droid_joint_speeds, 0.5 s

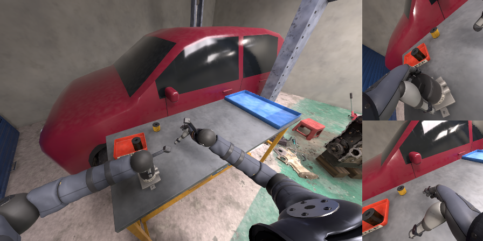R joints 22 41 -28 117 17 -65 97, 586 -201 174, 44 56 -70, 79 -62 0, 96, tips 15 -12 123, 22 106 124, 4 106 125, -12 107 122, -28 104 102. L joints 65 19 -86 107 29 -96 94, 502 8 109, 1 0 -100, -98 -18 0, 91, tips 15 6 125, 21 -100 125, 4 -100 125, -13 -100 122, -28 -100 105. Torso joints 782. Base. Camera 131 -33 656, 73 -29 -62, -36 -93 0

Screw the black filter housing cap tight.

[0.00, 0.01, 0.00, 0.00, 0.00, 0.00, 0.00, 0.00, 0.000, 0.000, 0.000, 0.000, 0.000, 0.000, 0.000, 0.000, 0.000, 0.000, 0.000, 0.000, 0.000, 0.000, 0.000, 0.00, 0.00, 0.00, 0.00, 0.00, 0.00, 0.00, 0.39, 0.000, -0.025, 0.000, 0.000, 0.021, 0.000, 0.000, 0.022, 0.002, 0.000, 0.028, 0.000, 0.001, 0.018, 0.006, 0.000, 0.000, 0.000, 0.000]
